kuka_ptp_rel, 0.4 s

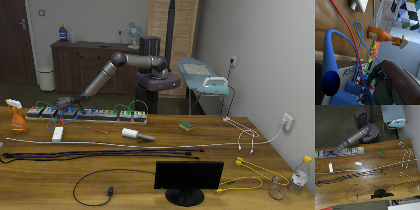R joints 82 79 -21 67 51 -29 -85, -123 -705 838, -85 -26 -46, 29 -96 -1, 0, tips 17 35 106, 19 56 108, 7 45 63, -10 43 56, -22 42 51. Torso joints 735. Base. Camera 1536 -928 1647, -76 48 -43, 51 86 7

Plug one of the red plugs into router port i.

PTP_REL {A1 0.41, A2 0.60, A3 0.61, A4 0.21, A5 -2.25, A6 -1.69, A7 2.80}
GRIP(0.4)
